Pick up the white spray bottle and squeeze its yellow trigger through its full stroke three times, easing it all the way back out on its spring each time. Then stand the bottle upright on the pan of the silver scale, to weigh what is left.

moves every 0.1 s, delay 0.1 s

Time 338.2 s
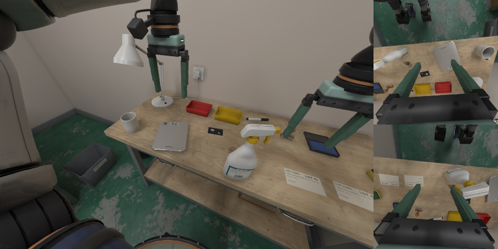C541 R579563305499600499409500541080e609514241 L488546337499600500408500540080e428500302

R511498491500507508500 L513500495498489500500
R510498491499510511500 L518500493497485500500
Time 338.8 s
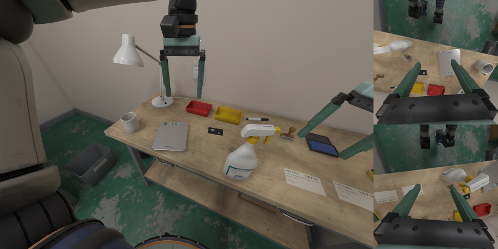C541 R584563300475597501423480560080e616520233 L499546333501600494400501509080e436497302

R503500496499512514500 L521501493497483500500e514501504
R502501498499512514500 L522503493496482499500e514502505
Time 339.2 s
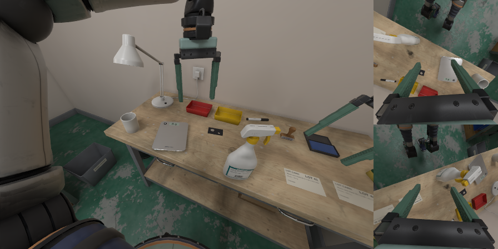C541 R585563298456590507441466573080e621525227 L508547330503599490402501481080e443497303

R500500500500513514500 L521504492497482499500
R499501501500512514500 L521504493497482500500
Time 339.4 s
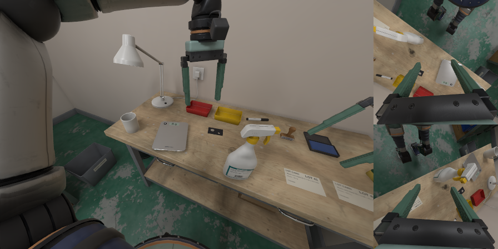C541 R585563298448585511452461578080e623528224 L513548328505599488405501468080e446497303

R498501501499512514500 L521505493497482499500e512503503
R498501501499512514500 L521505493498483498500e508504503
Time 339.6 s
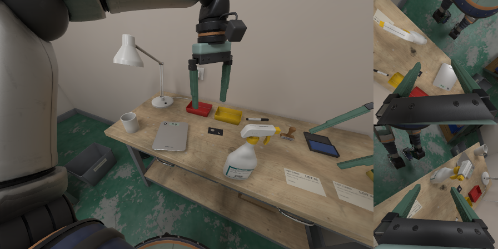C541 R585563299441579515464457582080e624530221 L518549326506599487411500455080e449496303

R498500502500512514500 L521505494498482498500e508501501
R498500502500512513500 L522505494498482497500e509498498
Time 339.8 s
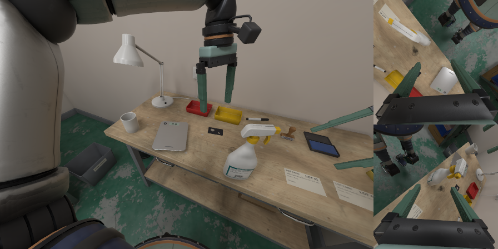C541 R585563299434573521476454586080e626533217 L522550325510599486417500444080e451497304

R498501503499512514500 L522505493498482497500
R497501504499512514500 L521505493498482497500
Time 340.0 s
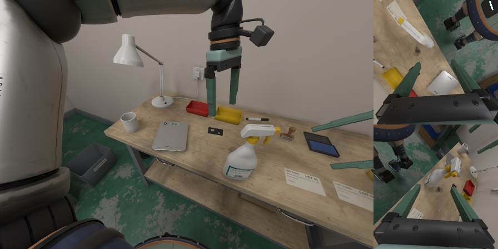C541 R584563299430566527489453587080e627536214 L527551324514598486426501433080e453497303

R497500504500512514500 L522504494498482497500
R497501503500512513500 L522504494499483497500
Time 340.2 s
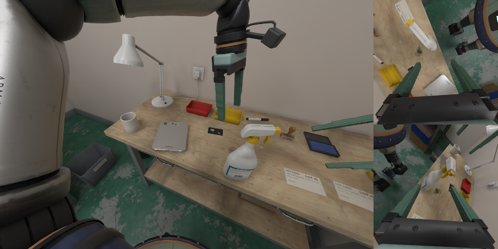C541 R584563300426558534503453588080e627538211 L532552322517598487436501423080e455496303

R497501503500512513500 L522503494499483497500
R497500504500512514500 L522503494498482497500e508499498
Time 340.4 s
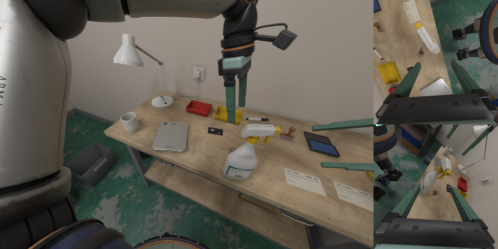C541 R583563301424551540516454587080e628541207 L537553321521597489447502415080e457496302

R498500504499512514500 L522502494498482497500e508500498
R498500504499512514500 L522502494498483497500
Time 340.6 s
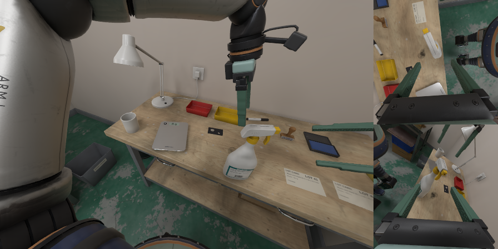C541 R582564302423543547528456585080e628543203 L542554319524597491459501409080e460496301

R499500504500511513500 L520500494498484497500
R499500503500509510500 L517500496499486497500
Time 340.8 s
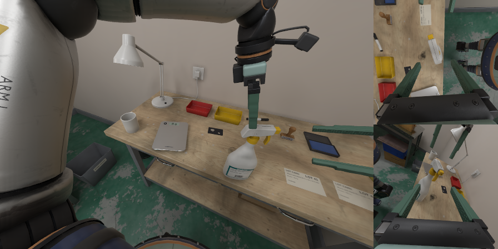C541 R582563303424535554541461583080e628545200 L547554318527596493471501404080e462495300

R498500502500507507500 L513500497499489498500
R499500502500506506500 L509500497499492499500
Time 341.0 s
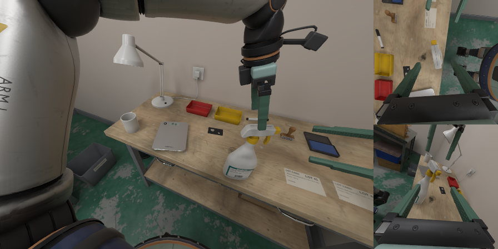C541 R582564304425530559548464580080e628547197 L550554317529595495481500402080e464495298

L506500498500495499500
R500500500500501501500
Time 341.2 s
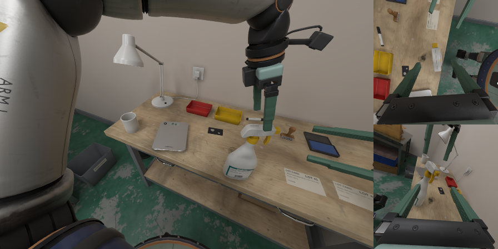C541 R581564304426527562553466578080e628548196 L552554317530595496487500401080e466494297

hold
hold
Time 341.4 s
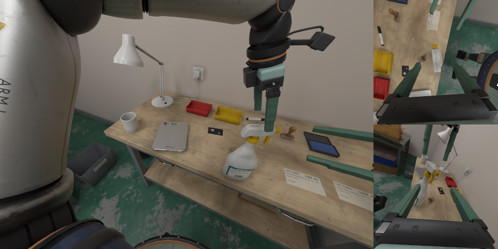C541 R581564304427527562553466577080e628548195 L552554317531595496487500401080e466494297

L500501500500500500484
L500512500
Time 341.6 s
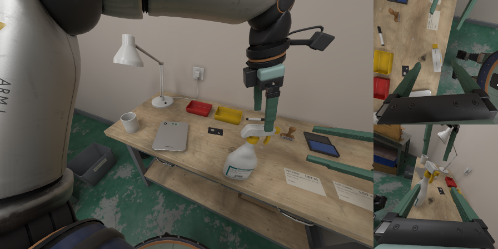C541 R581564304427527562553466577080e628548195 L552554317531595496487500401080e466494297

L501524499500500500481
L502529499
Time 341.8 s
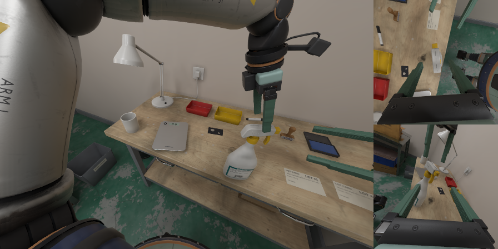C541 R581564304427527562553466577080e628548195 L552558317531595496487500401063e466494297

L503528499500500500460e505504503
L502517499500500500460
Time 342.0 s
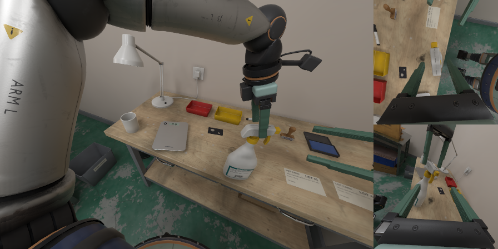C541 R581564304427527562553466577080e628548195 L553564316531595496487500401053e466495299

L500508499500500500460
L500502500500500500460
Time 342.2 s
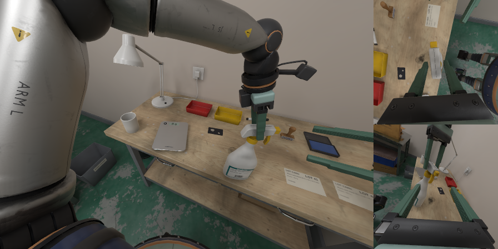C541 R581564304427527562553466577080e628548195 L553567316531595496487500401035e467496299

hold
hold
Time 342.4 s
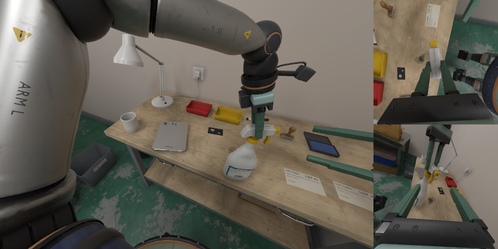C541 R581563304427527562553466577080e628548195 L553567316530595496488500401024e467496299

hold
R491499506500502502500 L500496500
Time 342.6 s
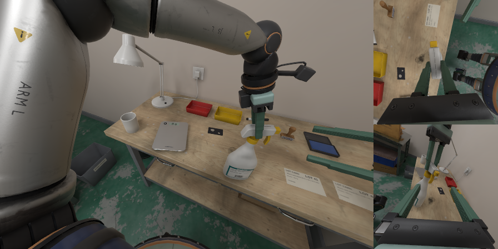C541 R581564304427527562553466577080e628548195 L553567316530595496487500401024e467496299

R481499512500504505500 L499492501
R470498518500505507500e501495515 L494484507500497500500
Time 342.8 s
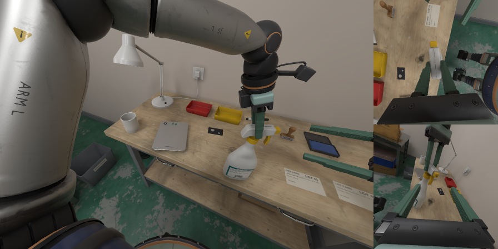C541 R579563306427525564556467576080e628548196 L552567316530595496487500401024e467496299

R462497522500507508500 L488477514500493499500
R458496524500508509500 L480473523501489498500e478497505
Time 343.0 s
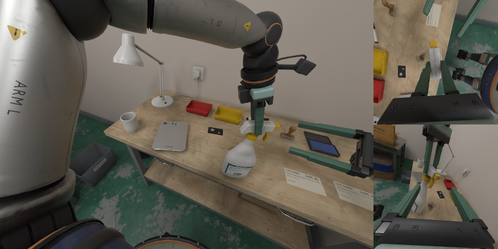C541 R572562310429521567561471574080e628546199 L551563318530595496490499400024e466495299

R458498524499508509500 L474474528501486499500e474500511
R458498525500508509500 L472479531500485499500e475502510
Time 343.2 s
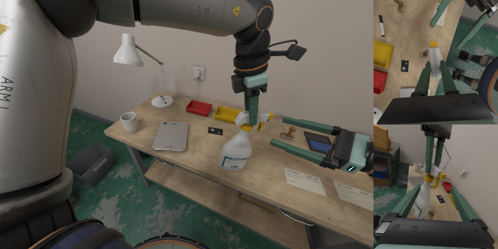C541 R563562315432517571567475570080e628546205 L546558323531595500500500400024e462495299

R459497524500509510500 L472485531499485499500e477504509
R460497524500509510500 L472489531500485499500e478505508
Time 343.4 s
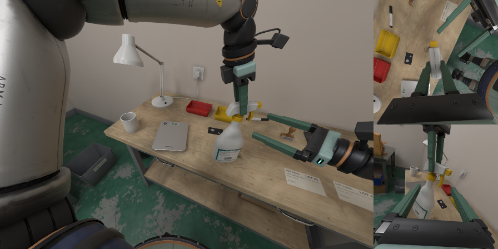C541 R553562321435513575572480566080e628546213 L540555330530595503511500401024e457496301

R459496525500508509500 L472492531500485500500e480507509
R460497528500508509500 L471495532500484500500e481508509
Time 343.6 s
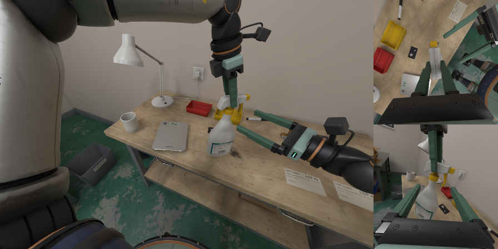C541 R545561326439509579578486561080e627548222 L534553337530595507522500403024e452497303

R465497530500508510500 L472497531500485499500e481509509
R473497528500507508500 L476497525500487499500e485507506
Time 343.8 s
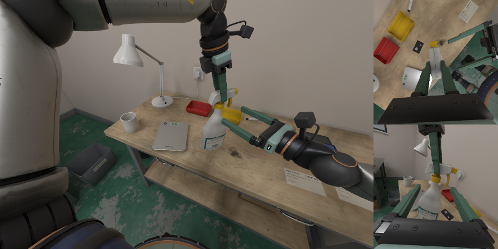C541 R536561333443505582582491557080e624551233 L528553344529595510534500406024e448499305

R479498526500506507500 L480497521500489500500e489506505
R486499521500505505500 L485497515500492500500e492506505
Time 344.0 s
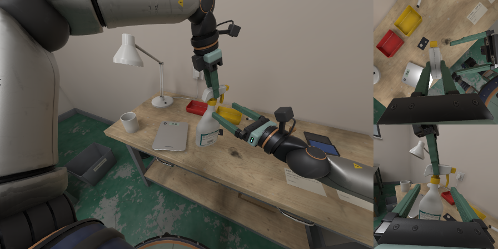C541 R530560339447502585585496553080e619554242 L523553349528595513543500410024e444500307

R491499515500503504500 L490498511500495499500e493505504
R496499507 L495497505500497499500e496503502
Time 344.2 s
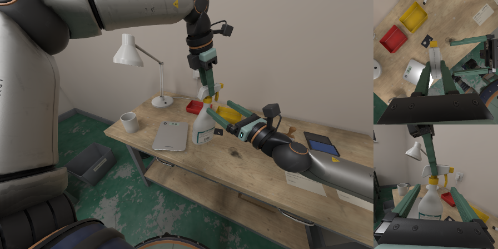C541 R528560343450501587587499550080e616556248 L520553352527595514547500412024e443502308

R499499502
hold
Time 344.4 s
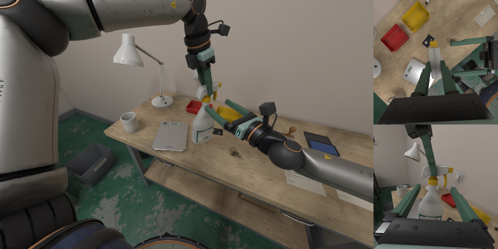C541 R527560344451500587587500549080e614557250 L519553354527595515549500413024e442503309

hold
hold
hold
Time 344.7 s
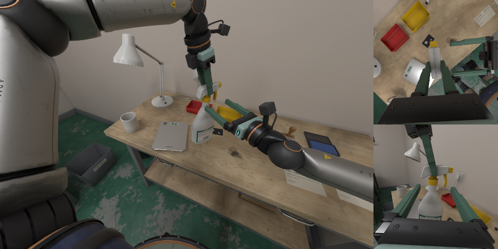C541 R527560344451500587587500549080e614557250 L519553354527595515549500413024e441503309

hold
L500497499
R501500499
hold
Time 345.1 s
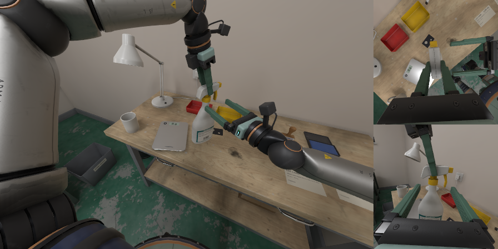C541 R527560344451500587587500549080e614557250 L519553353527595515549500413024e442503309

hold
R499499499
R498500502
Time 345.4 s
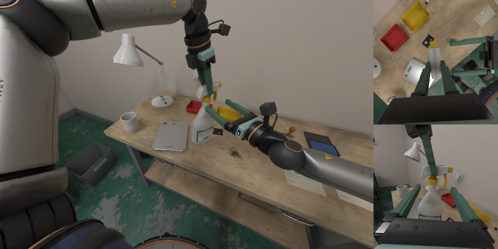C541 R527560344451500587587500549080e614557250 L519553353527595515549500413024e442503309

R497502507
R495503514
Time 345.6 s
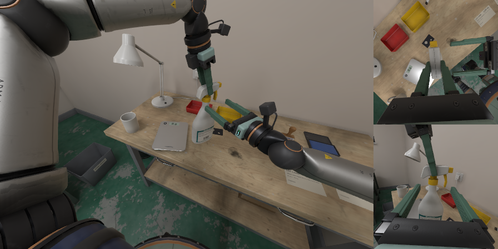C541 R527560345451500587587500549080e614557251 L519552353527595515549500413024e442503309

R492503520
R489502524500501500496
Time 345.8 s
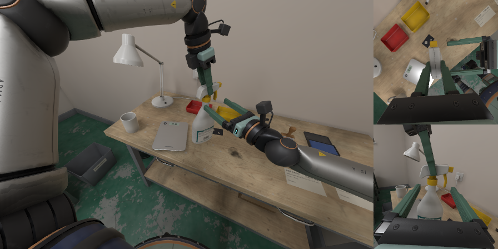C541 R526561348451500587587500549080e612558253 L519552353527595515549500413024e442503309

R488501524
R489500521
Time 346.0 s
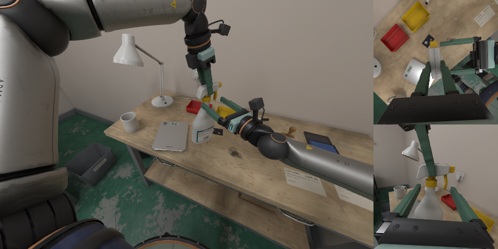C541 R524562353451500587587500549076e609558256 L519553353527595515549500413024e442503309

R491499515
R494499509500500500490
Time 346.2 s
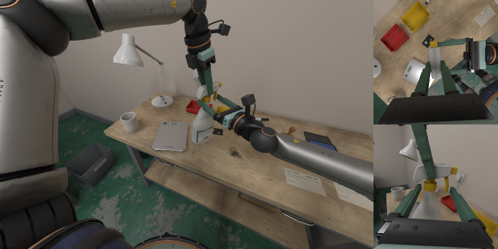C541 R521562358451500587587500549076e605559260 L519553353527595515549500413024e442503309

R497499503
R497500499500500500491
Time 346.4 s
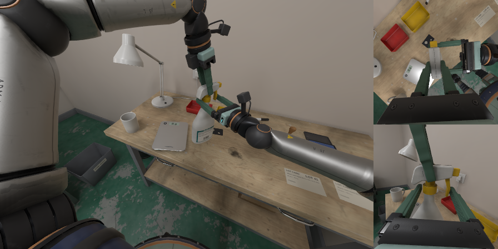C541 R520562360451500587587500549067e603558262 L519553353527595515549500413024e442503309

R497500497
hold
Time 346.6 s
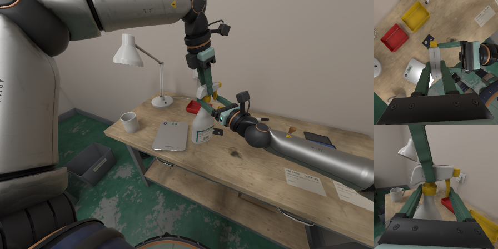C541 R519562360451500587587500549061e603558262 L519553353527595515549499413024e442503309

hold
R497500498500499499490 L501497500501500500500
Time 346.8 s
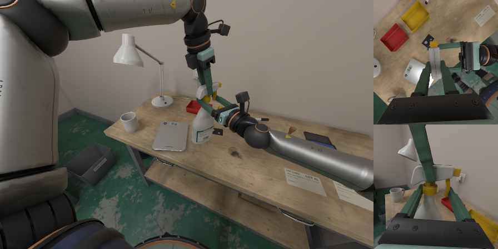C541 R519562360452500588588501548061e603558262 L519553353527595515549499413024e441503309

R497500498501499499490
R499499498501500500490
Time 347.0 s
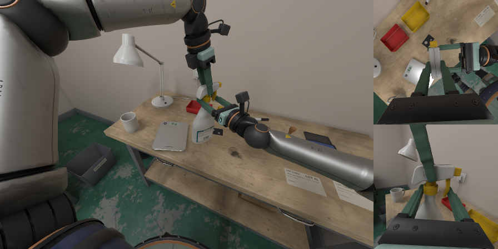C541 R519562360451501587587501549054e603558262 L519552353528595515549500413024e441503308

R499499498500500500490
R500499499500500499490
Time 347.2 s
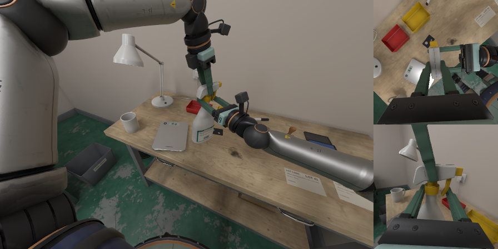C541 R519562360451500587587501549051e603559262 L519552353527595516549500413024e441502308

hold
hold
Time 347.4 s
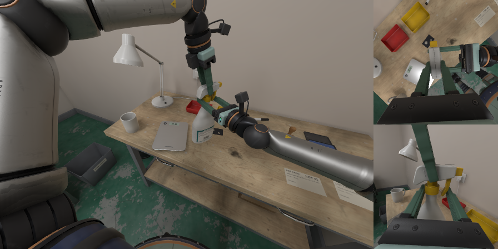C541 R519562360451500587587501549051e603558262 L519552353527595515549500413024e441502308

hold
hold
R500500500501499500510
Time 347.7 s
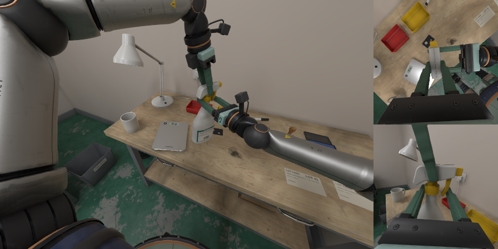C541 R519562360451500587587500549051e603558262 L519552353528595515549500413024e441502308

R501500500501499500506
R500499499
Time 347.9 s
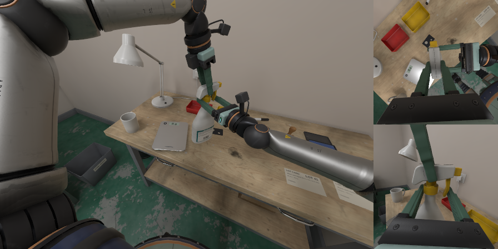C541 R519562360451500587587501549062e603559262 L519553353526595515549500413024e441502308

R501499499500500499500
R501499500
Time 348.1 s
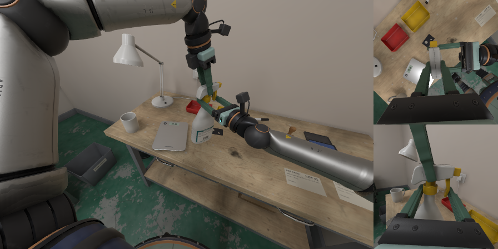C541 R519562360451500587587500549060e603559262 L519552353527595515549500413024e442502308

R502499500500500500506
hold
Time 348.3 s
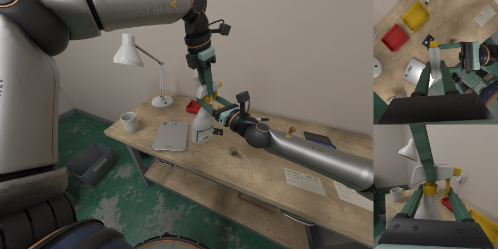C541 R519562360451500587587500549061e603558262 L519552353527595515549500413024e442502308

R500500500500500500505
hold
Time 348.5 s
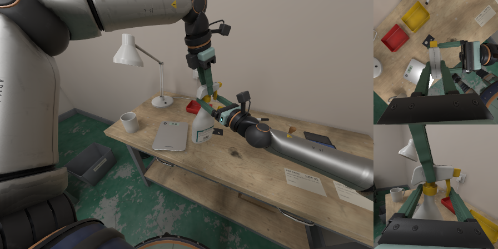C541 R520561360451500587587500549070e603558262 L519553353527595515549500413024e442502309

R500500500500500500496 L499497499
R500500499
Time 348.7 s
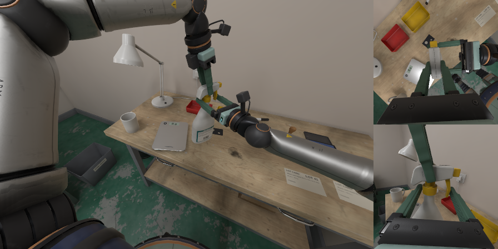C541 R520562360451500587587500549070e603558262 L519553353527595515549500413024e442502309

R499500498500500500488
R497500498
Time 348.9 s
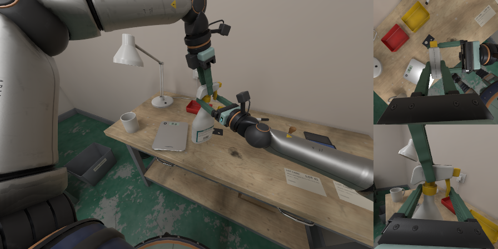C541 R520562360451500587587500549063e603558262 L519552353527595515549500413024e442502308

R496500498
hold
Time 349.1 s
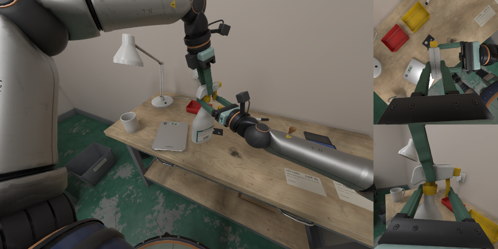C541 R519562360451500587587501549060e603558262 L519552353527595515549500413024e441502308

R498499498501500499497
R498499498501500499490
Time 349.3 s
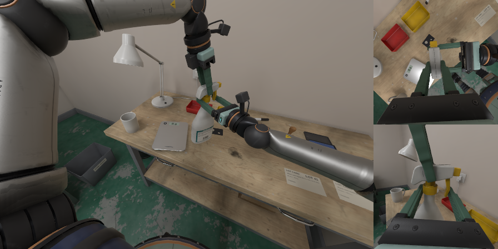C541 R519562360451500587587501549060e603558262 L519552353527595515549500413024e441502308

R498499498500499499490
R499499499500499499490
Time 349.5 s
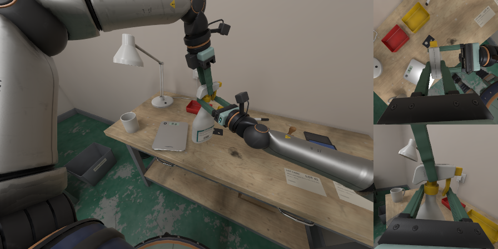C541 R519562360451500587587500549054e603559262 L519552353528595516549500413024e441502308

R500499499501500500490
R500500499501500500490
